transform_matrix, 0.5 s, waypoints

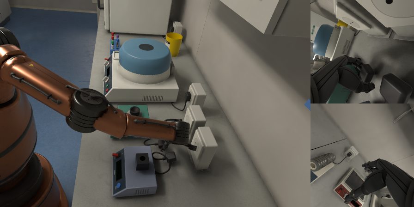R 498 99 354, 0 0 -100, 100 0 0, 81, tips 13 -10 103, 18 89 104, 3 90 105, -11 90 102. L 84 710 34, -4 -22 -98, 99 -16 0, 49, tips 13 -9 104, 20 -70 105, 5 -70 105, -9 -34 56. Camera 643 514 730, -75 19 -64, 15 98 12
right matrix: 0.001 1.000 0.000 0.498 1.000 -0.001 0.000 0.099 0.000 0.000 -1.000 0.354; gripper: 0.081; thumb: 0.013 -0.010 0.103; index: 0.018 0.089 0.104; middle: 0.003 0.090 0.105; ring: -0.011 0.090 0.102
left matrix: 0.158 0.987 -0.036 0.084 0.963 -0.162 -0.216 0.710 -0.219 -0.001 -0.976 0.034; gripper: 0.049; thumb: 0.013 -0.009 0.104; index: 0.020 -0.070 0.105; middle: 0.005 -0.070 0.105; ring: -0.009 -0.034 0.056

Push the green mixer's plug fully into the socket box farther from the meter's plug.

right matrix: 0.001 1.000 0.000 0.498 1.000 -0.001 0.000 0.099 0.000 0.000 -1.000 0.353
left matrix: 0.148 0.988 -0.041 0.084 0.962 -0.153 -0.226 0.713 -0.229 -0.006 -0.973 0.038; gripper: 0.033; thumb: 0.013 -0.017 0.104; index: 0.020 -0.061 0.105; middle: 0.005 -0.062 0.105; ring: -0.009 -0.034 0.055
